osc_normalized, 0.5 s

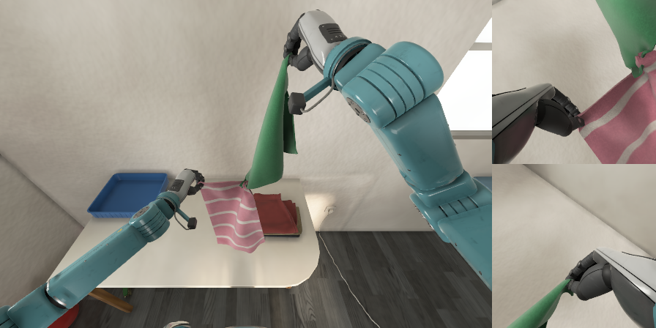R 515 -91 920, 82 20 -53, 52 12 85, 0, tips 15 46 121, 22 55 126, 6 54 124. L 525 159 532, 61 -25 -75, -76 7 -65, 0, tips 19 -42 124, 20 -55 125, 6 -47 122. Base. Head 0 42. Camera 93 0 1011, 74 0 -67, 0 -100 0

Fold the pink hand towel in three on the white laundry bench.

[0.029, -0.069, 0.009, -0.001, -0.002, -0.025, 1.00, 0.000, 0.000, 0.000, 0.000, 0.000, 0.000, 0.000, 0.000, 0.000, 0.005, -0.011, 0.141, 0.195, -0.078, -0.054, 1.00, 0.000, 0.000, 0.000, 0.000, 0.000, 0.000, 0.000, 0.000, 0.000, 0.000, 0.000, 0.000, 0.000, 0.000]
